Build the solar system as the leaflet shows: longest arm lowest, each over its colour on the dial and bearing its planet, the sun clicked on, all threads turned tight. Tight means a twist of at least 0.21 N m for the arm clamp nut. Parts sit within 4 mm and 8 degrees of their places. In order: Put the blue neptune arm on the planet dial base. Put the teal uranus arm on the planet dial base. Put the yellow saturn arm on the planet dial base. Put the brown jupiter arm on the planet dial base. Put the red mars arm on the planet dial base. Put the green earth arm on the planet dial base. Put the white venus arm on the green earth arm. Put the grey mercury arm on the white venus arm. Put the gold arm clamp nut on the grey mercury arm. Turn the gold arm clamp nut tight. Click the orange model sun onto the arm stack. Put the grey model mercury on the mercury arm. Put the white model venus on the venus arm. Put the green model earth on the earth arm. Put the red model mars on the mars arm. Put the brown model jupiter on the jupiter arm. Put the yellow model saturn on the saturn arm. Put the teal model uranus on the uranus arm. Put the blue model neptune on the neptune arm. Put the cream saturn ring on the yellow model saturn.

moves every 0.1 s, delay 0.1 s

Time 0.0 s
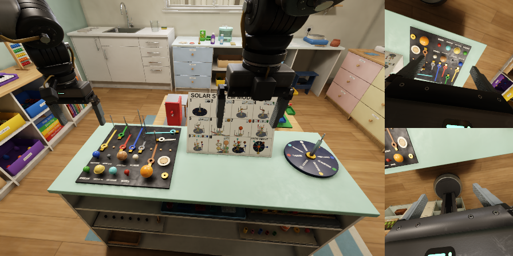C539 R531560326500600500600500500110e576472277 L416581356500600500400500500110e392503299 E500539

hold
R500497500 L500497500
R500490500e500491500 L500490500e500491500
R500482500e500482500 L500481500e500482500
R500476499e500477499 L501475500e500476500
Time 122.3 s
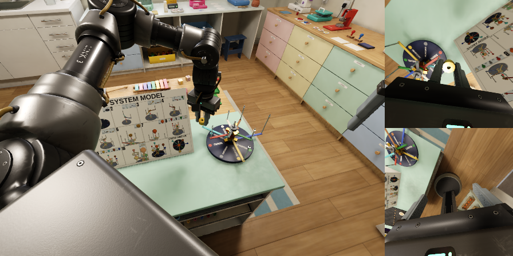C548 R582556292500600500581500442110e590469225 L514624370499600500417500556027e458533365 E536548

L563501515501508499500
L552504512500507499500
L540506510500506499500
L525507507
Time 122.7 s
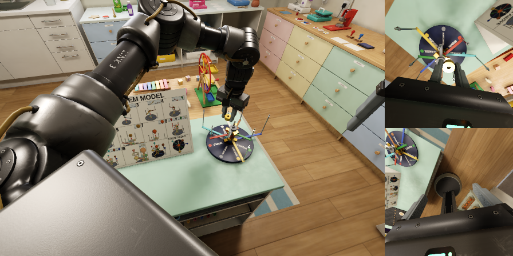C548 R582556292500600500581500442110e590469226 L539625376500600500424500565027e484534360 E536548

L512506503501502500500
L503504501
L500501500500500500500
hold
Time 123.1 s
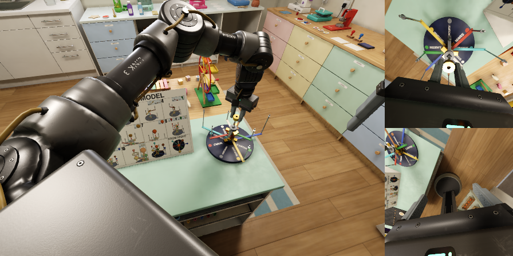C548 R582556292500600500581500442110e590469226 L546627377500600500427500568027e492537357 E536548

hold
hold
L499501500
L499502500
L499503500
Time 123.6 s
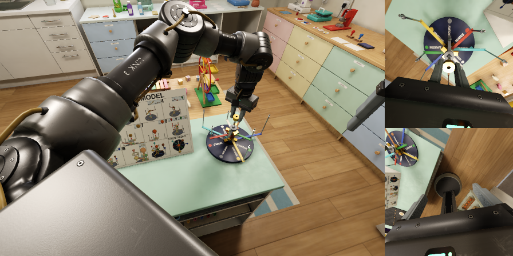C548 R582556292500600500581500442110e590469226 L546627378500600500426500568027e492537357 E536548

L500504500
L500505500
L500506500
L500506500
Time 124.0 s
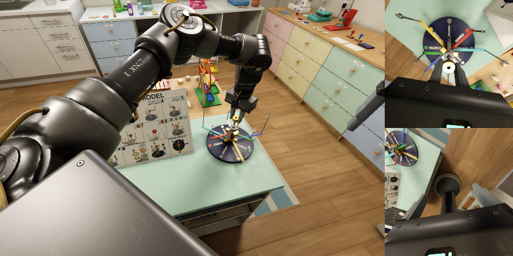C548 R582556292500600500581500442110e590469226 L546629378500600500426500568027e492538357 E536548

L500505500
L500505500
L500505499
L499505499
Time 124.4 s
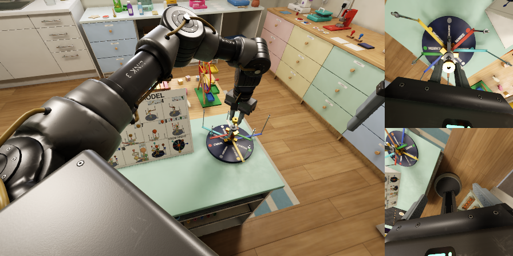C548 R582556292500600500581500442110e590469226 L546632378500600500426500568027e492540357 E536548

L499505500
L500506500
L500506500
L500505500
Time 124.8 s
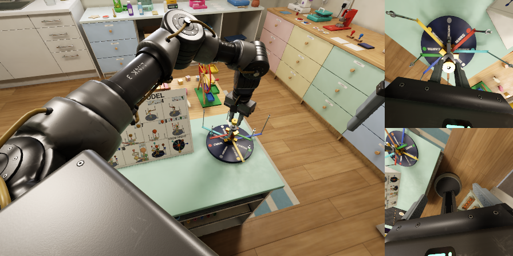C548 R582556292500600500581500442110e590469226 L546634378500600500426500568027e493542357 E536548

L500505500
L500505500
L500505500
L500505500
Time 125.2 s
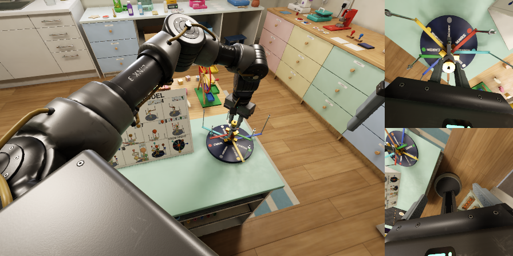C548 R582556292500600500581500442110e590469226 L546636378500600500426500568027e493544357 E536548

L500505500
L500505500
L500503500
L500500500
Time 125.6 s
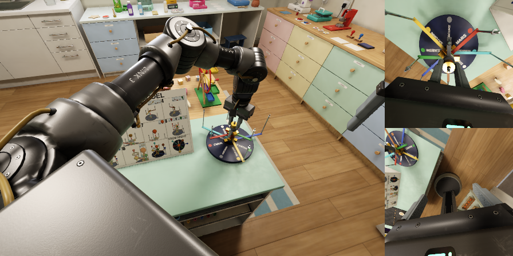C548 R582556292500600500581500442110e590469226 L546639378500600500426500568027e493545357 E536548

hold
hold
hold
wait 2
L500500500500523500500
